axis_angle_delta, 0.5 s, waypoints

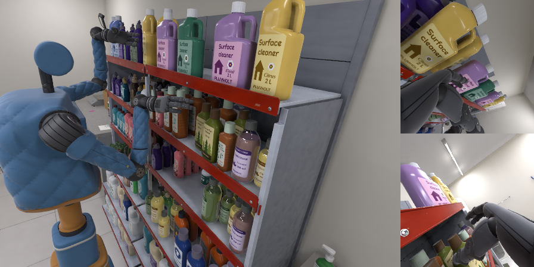R 455 -335 1593, 86 -50 -14, -44 -84 31, 80, tips 17 -2 124, 28 94 125, 6 95 125, -13 41 67. L 379 137 1850, -9 -99 9, -97 11 23, 96, tips 17 13 122, 29 -106 124, 6 -107 125, -18 -107 121. Camera -11 -1023 1812, 57 73 -38, 80 -59 7

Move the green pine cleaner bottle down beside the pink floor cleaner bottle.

right position: 6.2 2.0 -1.9; rotation: 0.52 -0.07 0.85 34.8; gripper: 8.0; thumb: 0.0 0.0 0.0; index: 0.0 0.0 0.0; middle: 0.0 0.0 0.0; ring: 0.0 0.0 0.0
left position: 0.0 -0.1 0.0; rotation: 0.62 -0.76 -0.18 0.1
